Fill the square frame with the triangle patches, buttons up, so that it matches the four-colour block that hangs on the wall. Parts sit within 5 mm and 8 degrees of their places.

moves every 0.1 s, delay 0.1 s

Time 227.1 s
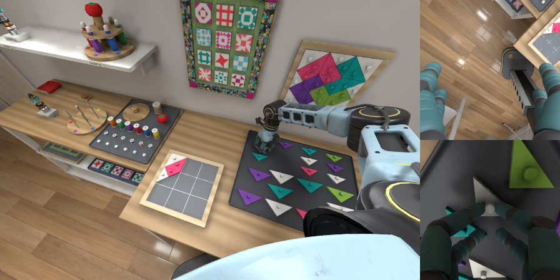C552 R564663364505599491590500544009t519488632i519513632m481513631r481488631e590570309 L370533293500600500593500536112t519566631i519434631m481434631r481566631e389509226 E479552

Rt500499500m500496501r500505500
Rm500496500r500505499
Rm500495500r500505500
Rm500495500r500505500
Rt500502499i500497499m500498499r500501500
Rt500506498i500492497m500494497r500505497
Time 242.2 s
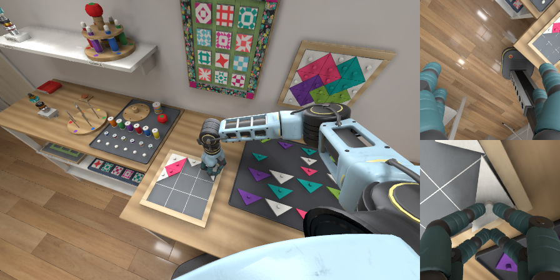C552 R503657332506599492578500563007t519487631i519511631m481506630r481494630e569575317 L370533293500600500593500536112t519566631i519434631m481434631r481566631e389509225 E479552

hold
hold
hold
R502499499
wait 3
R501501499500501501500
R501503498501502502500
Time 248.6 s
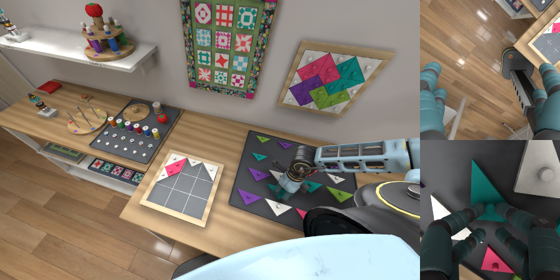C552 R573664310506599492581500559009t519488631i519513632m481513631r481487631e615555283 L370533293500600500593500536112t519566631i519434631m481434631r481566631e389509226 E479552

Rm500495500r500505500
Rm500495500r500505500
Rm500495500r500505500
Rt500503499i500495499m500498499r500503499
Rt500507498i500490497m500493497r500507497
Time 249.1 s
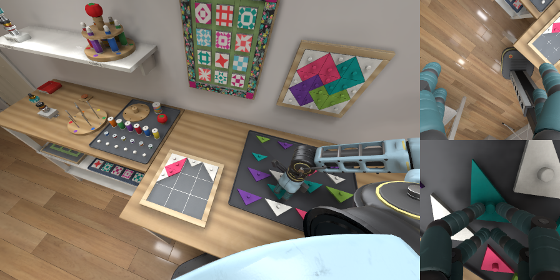C552 R573664310506599492581500559012t519487631i519514631m481507631r481493632e615555283 L370533293500600500593500536112t519566631i519434631m481434631r481566631e389509226 E479552

Rt500510497i500485495m500488494r500512494
R500496499t500509496i500486494m500488494r500512494
R500489499t500509496i500486494m500488494r500512494
R496481500500502500500
R488474501500505500500
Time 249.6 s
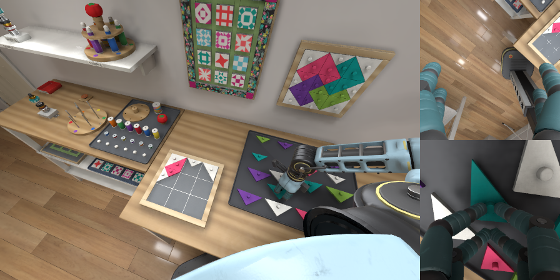C552 R573662310506599492581500559007t519489631i519512631m481506631r481495631e615554282 L370533293500600500593500536112t519566631i519434631m481434631r481566631e389509226 E479552

R477471504500509500500
R463473507500513500500
R450479509500516500500
R440487511500517500500
R435494512500518500500e470523545
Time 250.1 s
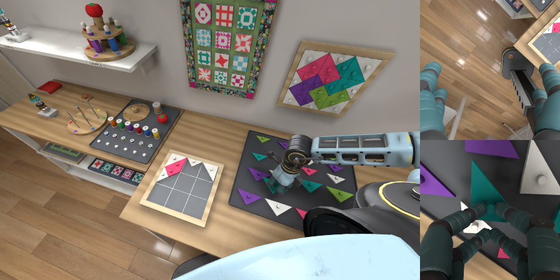C552 R558652313504599491590500544007t519489631i519512631m481506631r481495631e613557287 L370533294500600500593500536112t519566631i519434631m481434631r481566631e389509226 E479552

R432498513500518500500
R431499514500518500500
R431499514500518500500
R431499514501518501500
R431499513501518501500
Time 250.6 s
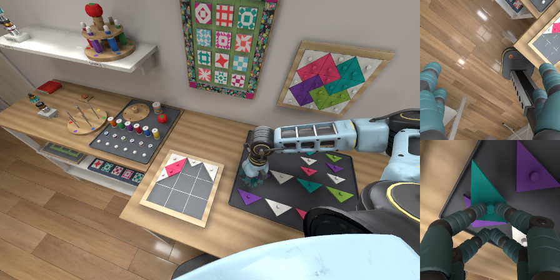C552 R530651319503599489598499520007t519489631i519512631m481506631r481495631e597566305 L370533293500600500593500536112t519566631i519434631m481434631r481566631e389509226 E479552

R431499513501518501500
R430499514500518501500
R433499513500517501500
R437499512501517501500e446512518
R447502510501516501500e453509513
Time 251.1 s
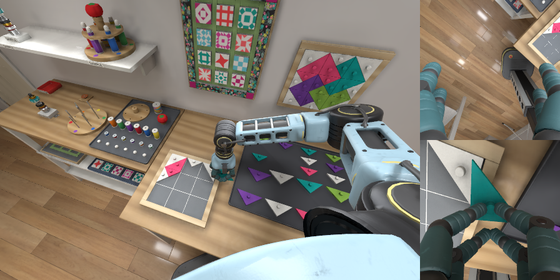C552 R503651325500599489600500496007t519489631i519512631m481506631r481495631e575574316 L370533293500600500593500536112t519566631i519434631m481434631r481566631e389509225 E479552

R460506508501515501500
R474512506501511501500
R487518503
R495517501
R500512500
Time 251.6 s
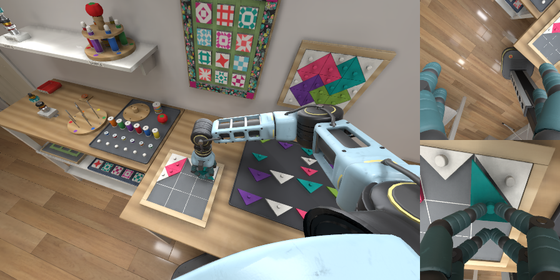C552 R492655327498599490598500482007t519489631i519512631m481506631r481495631e564577318 L370533293500600500593500535112t519566631i519434631m481434631r481566631e389509225 E479552

hold
hold
hold
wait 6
R501500500499501498500
R501500500497501497500
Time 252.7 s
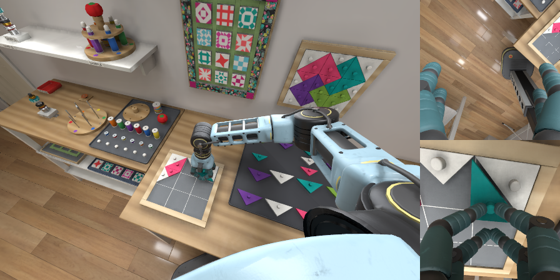C552 R492657328498599490598500481007t519489631i519512631m481506631r481495631e564577317 L370533293500600500593500536112t519566631i519434631m481434631r481566631e389509226 E479552

hold
R500501499t500508497i500485493
R501504499500500499500
R501506499
R502506500
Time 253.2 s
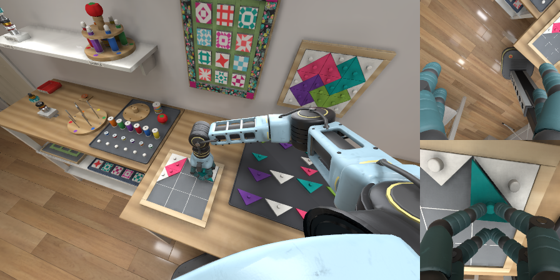C552 R492658328501599488598497481007t519489631i519512631m481506631r481495631e562578317 L370533293500600500593500536112t519566631i519434631m481434631r481566631e389509225 E479552

R502505502500499500500t500506498i500489496m500491496r500509496
Rt500502500i500496499m500497499r500503499
R501502501t500499500i500501500m500501500r500499500
R501500499t500497500i500503500m500503500r500497500
R501498499t500495500i500505500m500505500r500495500
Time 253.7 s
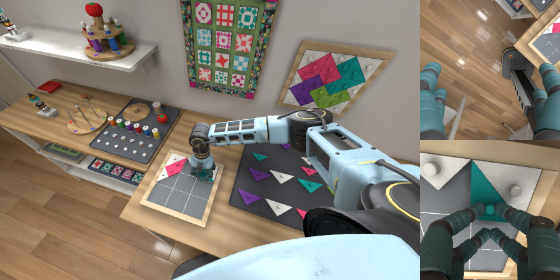C552 R492660328501599488598497482011t518487631i519514632m481508631r481493631e561579317 L370533293500600500593500536112t519566631i519434631m481434631r481566631e389509226 E479552

R501497499t500492499i500508499m500510500r500489500
Rt500495500i500504500
Rt500498500m500507500
hold
Rr500498500
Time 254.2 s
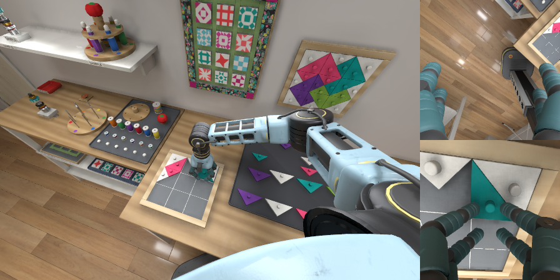C552 R492659328501599488598497482023t518481631i519519631m481517631r481483631e562578317 L370533293500600500593500536112t519566631i519434631m481434631r481566631e389509225 E479552

Rm500501500
R501496500
R501490500
R505484500500498500500
R513481502499495500500
R526483505498490501500
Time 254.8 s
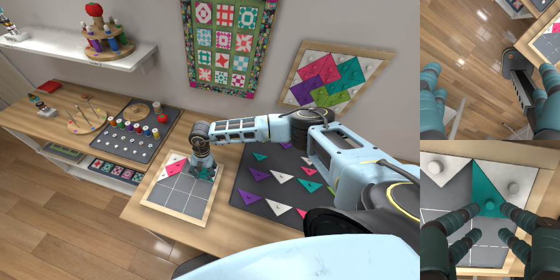C552 R493656328501599488598497483022t518481631i519519631m481518631r481481631e564576318 L370533293500600500593500536112t519566631i519434631m481434631r481566631e389509225 E479552

R540489508497486501500
R553494511497483501500
R563497514497481500500
R569499516496481500500
R572499516496481500500
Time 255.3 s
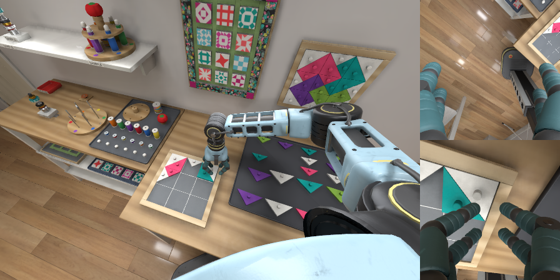C552 R513653333503599484600498506022t518481631i519519631m481519631r481481631e579572315 L370533293500600500593500536112t519566631i519434631m481434631r481566631e389509226 E479552

R572499516496480500500
R572499516497480499500
R572499517497480499500
R573499517497480499500
R572499517497480499500
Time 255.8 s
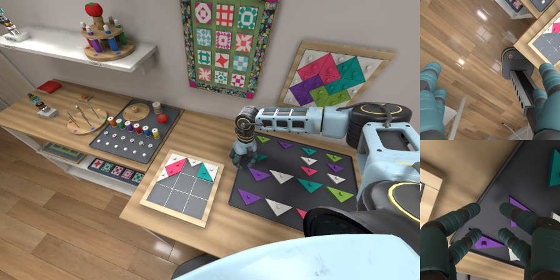C552 R539653339507598481595499530022t518481631i519519631m481519631r481481631e593567308 L370533293500600500593500536112t519566631i519434631m481434631r481566631e389509226 E479552

R572499517497480498500
R572499517497481498500
R572499517497481498500
R572499517497481498500
R571499517497480497500e509492492
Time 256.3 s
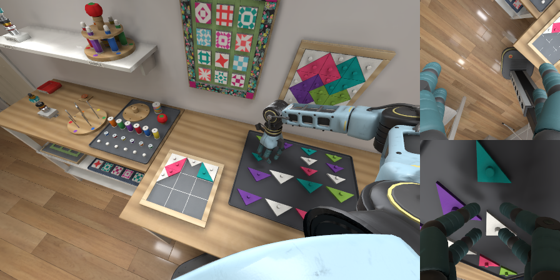C552 R568652347514597480584499554022t518481631i519519631m481519631r481481631e601563302 L370533293500600500593500536112t519566631i519434631m481434631r481566631e389509226 E479552

R571499517497480497500
R571499517498480497500
R571498518498480497500
R571498518498480497500
R567499517498480497500
